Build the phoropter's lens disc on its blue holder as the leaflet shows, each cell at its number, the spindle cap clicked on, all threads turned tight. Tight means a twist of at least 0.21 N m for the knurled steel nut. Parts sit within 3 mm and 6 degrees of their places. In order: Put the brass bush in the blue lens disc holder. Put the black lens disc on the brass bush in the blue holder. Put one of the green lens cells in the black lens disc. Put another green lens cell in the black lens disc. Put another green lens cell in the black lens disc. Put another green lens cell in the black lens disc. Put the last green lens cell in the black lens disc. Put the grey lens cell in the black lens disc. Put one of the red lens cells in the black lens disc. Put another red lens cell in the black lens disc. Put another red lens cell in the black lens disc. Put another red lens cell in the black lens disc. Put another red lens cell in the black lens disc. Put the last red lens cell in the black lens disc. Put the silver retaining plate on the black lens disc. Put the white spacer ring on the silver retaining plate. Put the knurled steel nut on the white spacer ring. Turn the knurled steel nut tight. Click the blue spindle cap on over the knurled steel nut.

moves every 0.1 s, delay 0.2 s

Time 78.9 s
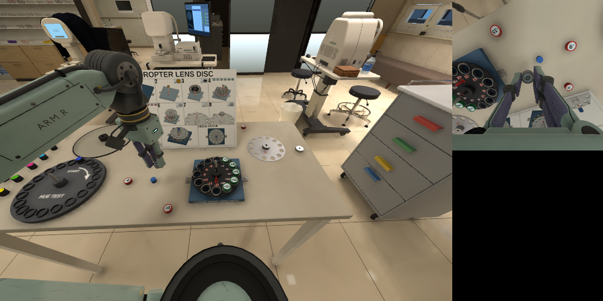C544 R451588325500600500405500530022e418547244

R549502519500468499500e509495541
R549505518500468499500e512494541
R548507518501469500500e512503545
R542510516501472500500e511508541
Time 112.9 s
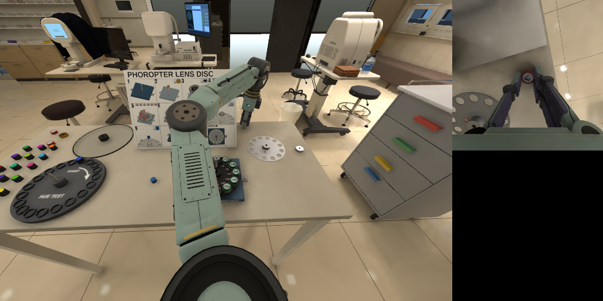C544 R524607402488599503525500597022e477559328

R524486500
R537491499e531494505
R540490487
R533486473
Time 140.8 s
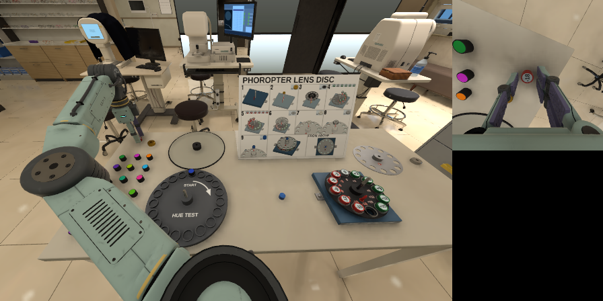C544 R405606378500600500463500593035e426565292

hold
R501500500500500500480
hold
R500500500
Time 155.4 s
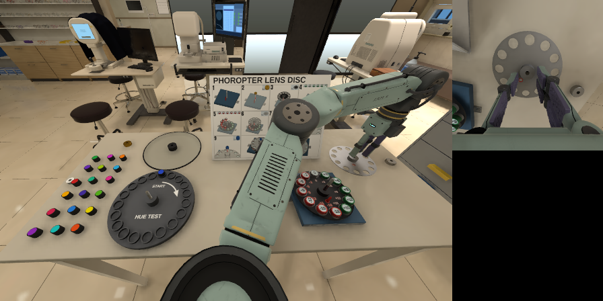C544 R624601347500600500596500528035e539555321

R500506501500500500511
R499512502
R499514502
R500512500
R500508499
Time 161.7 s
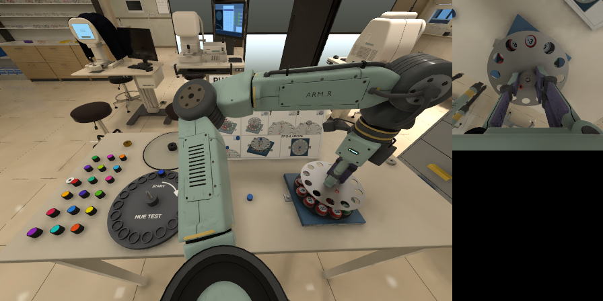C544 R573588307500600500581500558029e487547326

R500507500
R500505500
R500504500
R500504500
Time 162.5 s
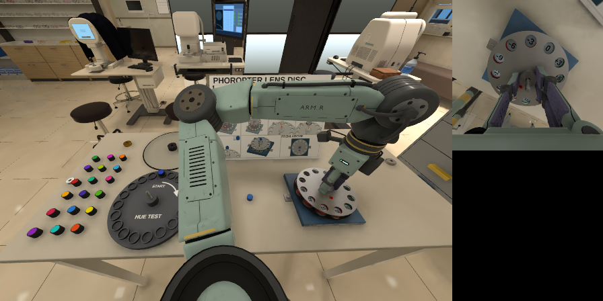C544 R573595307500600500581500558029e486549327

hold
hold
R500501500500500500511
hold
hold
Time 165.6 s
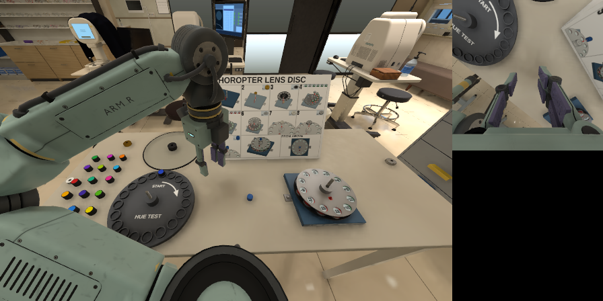C544 R488579313500600500564499577040e420550268

R445501504500495501500e497498458
R445501504500495501500e501495462
R445501504500495501500e501499469
R445501504500495501500e500503477
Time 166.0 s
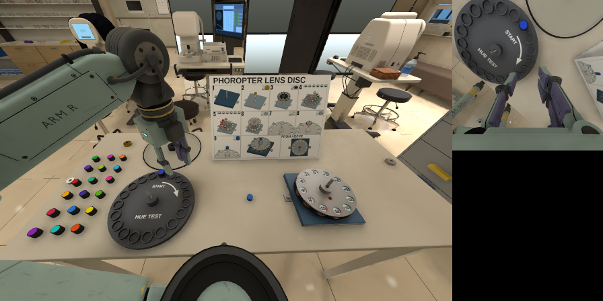C544 R465579315501600500558500582040e416550247

R446502504500495500500e502499479
R444502504500495501500e503497483
R445501504501495501500e500503490
R445502505501495501500e498507496
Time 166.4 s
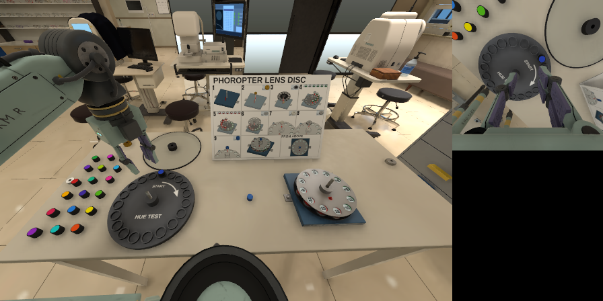C544 R442580316501600500552500586040e417550236

R446503505500495501500e497507501
R445503504500495501500e497505504
R444503505500495501500e498503506
R446503505500495502500e498504510
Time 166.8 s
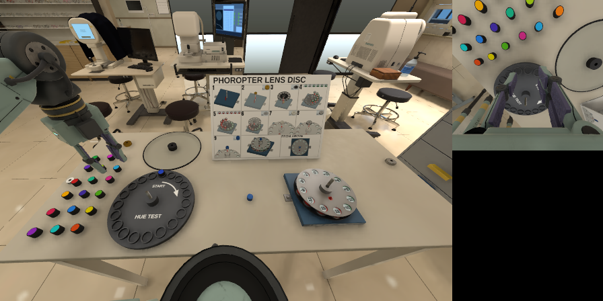C544 R418581318501600500545500589040e416552233

R446503505500495502500e497505514
R445503505500495501500e498503515
R447503505501496501500e498501518
R455503505500496501500e499501519
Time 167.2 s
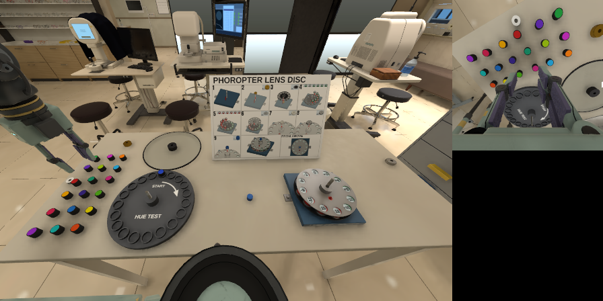C544 R394582319501600500538500592040e415553237

R463503504500496501500e500501518
R475502504500497502500e500500514
R485501503e500500508
hold
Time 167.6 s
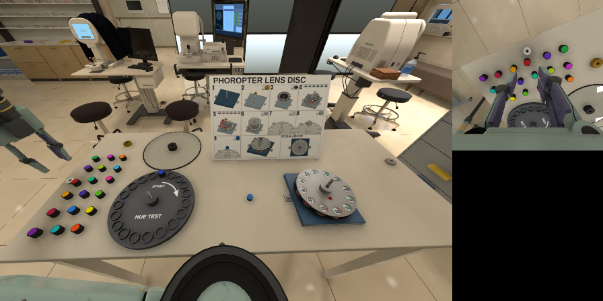C544 R376583320501600500533500594040e415554245

R499501502
hold
hold
hold
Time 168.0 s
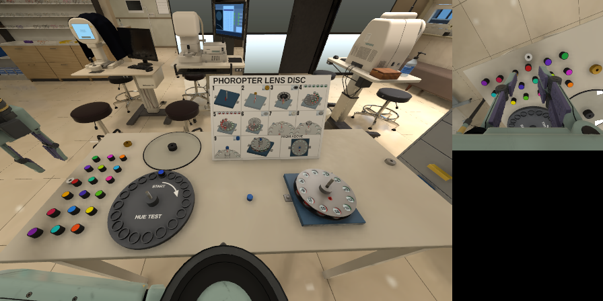C544 R374583321500600500532500595040e415554247

hold
R498507502500500500496
R496515503
R494524503
R493528503
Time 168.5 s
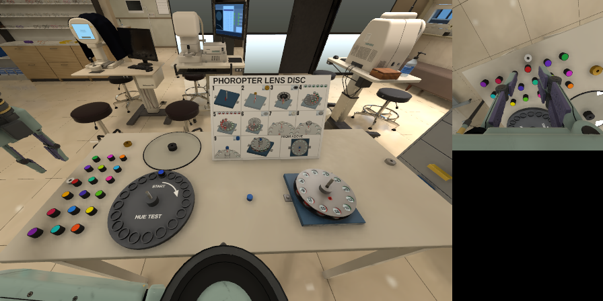C544 R373585321500600500532500595038e415555247

R493529503e497513498
R494525503e498510498
R496518502
R498512501
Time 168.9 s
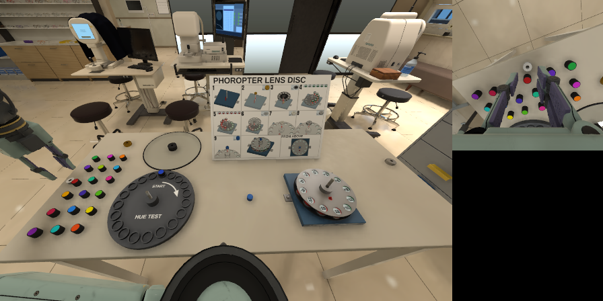C544 R370597323500600500532500595036e413560247

R499508501
R499506500
hold
R500502500
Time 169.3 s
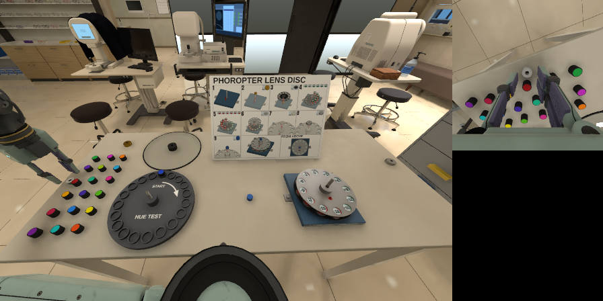C544 R369602323500600500532500595036e412563247

hold
hold
hold
R500505499
R500510499
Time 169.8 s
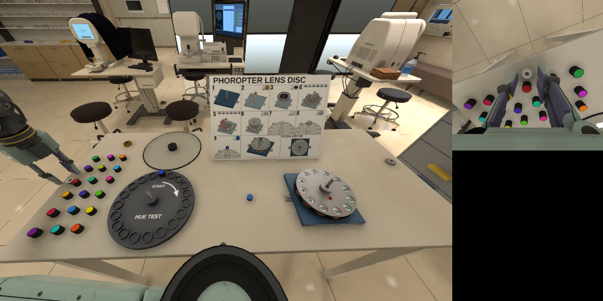C544 R369603323500600500532500595036e412564247

R500512500
R500510500
R500506500
R500504500
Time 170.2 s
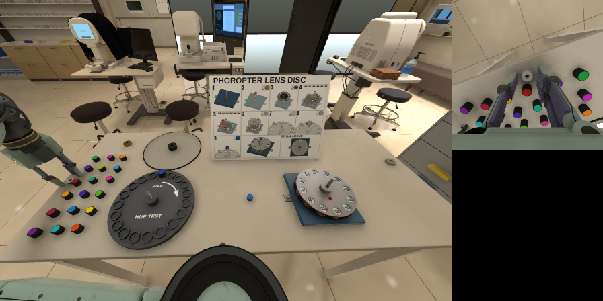C544 R369606323500600500533500595036e412566246

hold
hold
hold
R500500500500500500477
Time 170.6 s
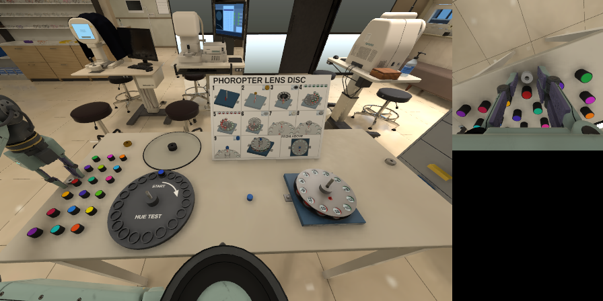C544 R369608323500600500532500595036e411567246

hold
hold
hold
hold
hold
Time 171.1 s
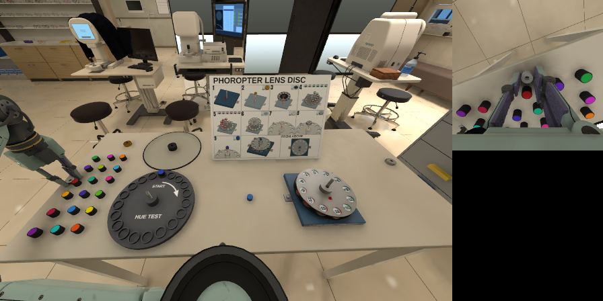C544 R369608323500600500532500595021e411567246

hold
R500500500500500500490
hold
hold
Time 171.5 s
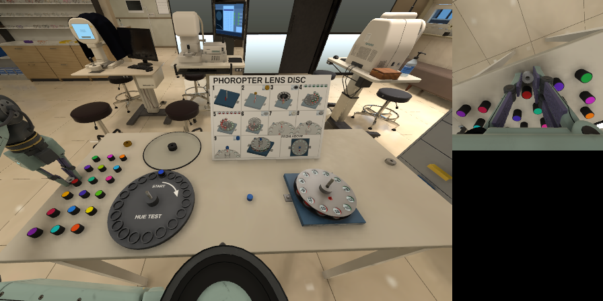C544 R369608323500600500532500595020e411567246

hold
hold
R500488500
R503477500e503487502
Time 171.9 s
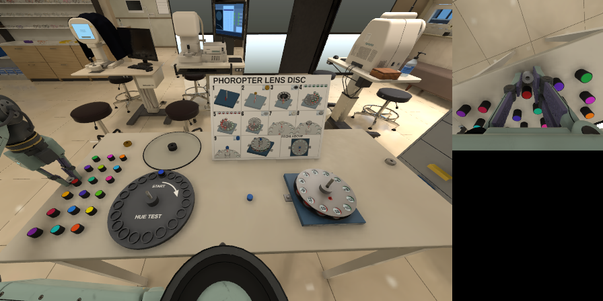C544 R369608323500600500532500595019e411567246

R519473500e504483494
R537477500e505479486
R549480501e507476481
R553484501e506482485
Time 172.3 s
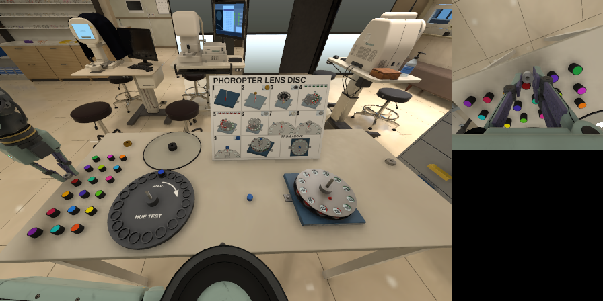C544 R373601323500600500532500595019e412563245

R556487501e505488486
R556489501e504490490
R557490501e504490493
R556491501e504490496
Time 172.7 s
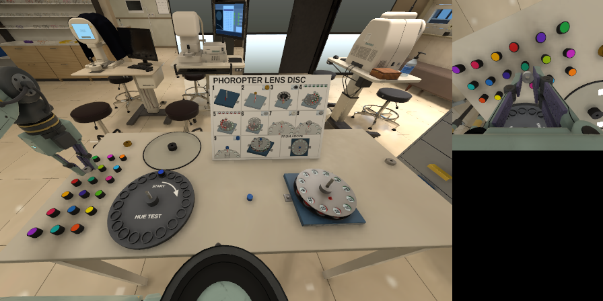C544 R394593323499600500532500595019e415555238

R558491502e504490499
R557491501
R558492501
R557492501
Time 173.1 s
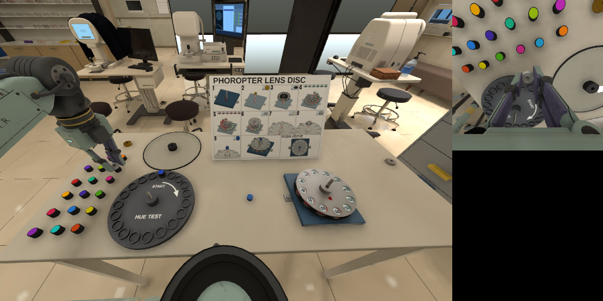C544 R418589324499600500532500595019e417550236

R558492502
R558492502e500497518
R557493501e499502525
R558493501e500501529
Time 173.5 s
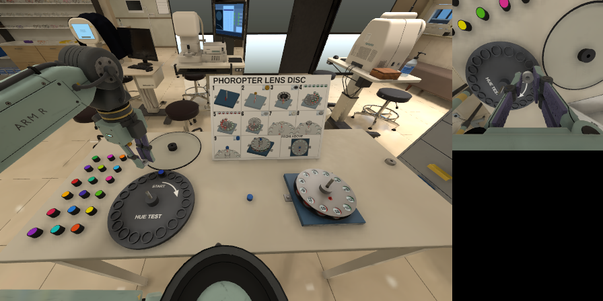C544 R443586324499600500532500595019e418547240

R557494501e503498533
R559493502500500499500e505497538
R557494502
R558494501e512492541
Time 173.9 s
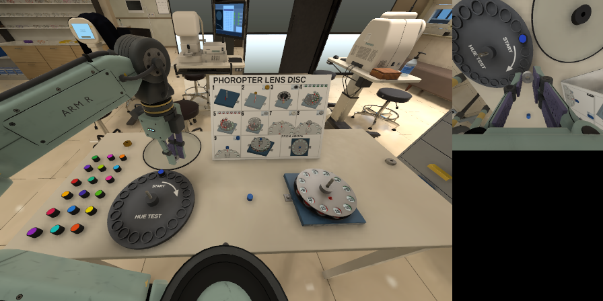C544 R464583324499600500532500595019e419546252

R557494501e515493543
R555494501e519490541
R546495501e518496538
R539496501e516499534
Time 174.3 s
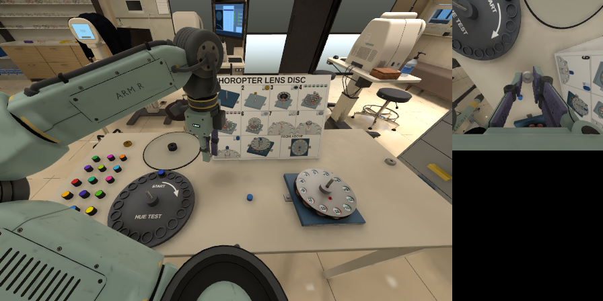C544 R492580325499600500532500595019e424542270

R526498501
R516498500
R507499500
hold
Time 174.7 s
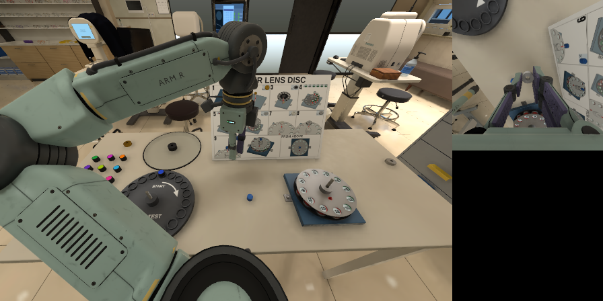C544 R508578325499600500532500595019e431540283

hold
hold
B500500499
B499497491
B496490476
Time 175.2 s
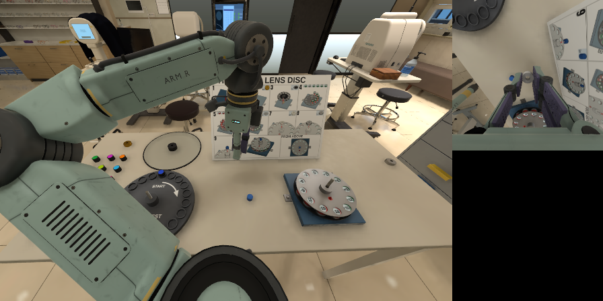C544 R510578325500600500532500595019e432539284

B494482458
B492477445
B491475438
B490474437
